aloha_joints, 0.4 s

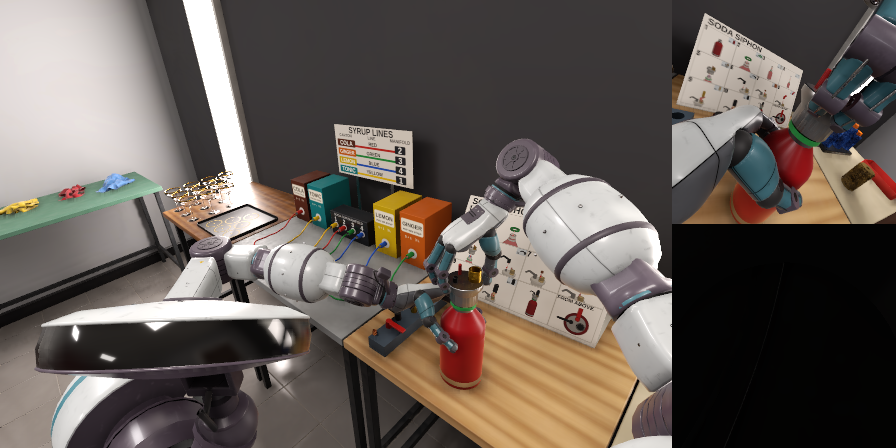R joints 136 25 -74 80 134 -104 -76, 685 -7 1121, 1 2 -100, -82 58 0, 65, tips 21 13 153, 30 99 154, 6 99 154. L joints 123 57 -88 127 49 -31 115, 688 -10 987, 0 -87 -49, -100 0 1, 84, tips 21 -6 153, 30 -109 155, 6 -112 155. Torso joints 284. Base. Camera 117 -340 1577, 55 72 -43, 76 -65 -11
[2.146, 1.000, -1.540, 2.220, 0.858, -0.546, 2.004, 0.70, 0.021, -0.006, 0.153, 0.030, -0.109, 0.155, 0.006, -0.112, 0.155, 2.376, 0.445, -1.294, 1.399, 2.346, -1.823, -1.321, 0.55, 0.021, 0.013, 0.153, 0.030, 0.099, 0.154, 0.006, 0.099, 0.154, 0.284, 0.000, 0.000, 0.000]

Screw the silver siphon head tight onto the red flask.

[2.140, 0.999, -1.541, 2.219, 0.852, -0.545, 2.008, 0.58, 0.023, -0.037, 0.151, 0.029, -0.089, 0.154, 0.006, -0.099, 0.153, 2.443, 0.644, -1.384, 1.659, 2.185, -1.331, -0.628, 0.42, 0.023, 0.044, 0.148, 0.029, 0.079, 0.151, 0.006, 0.087, 0.152, 0.287, 0.000, 0.000, 0.000]
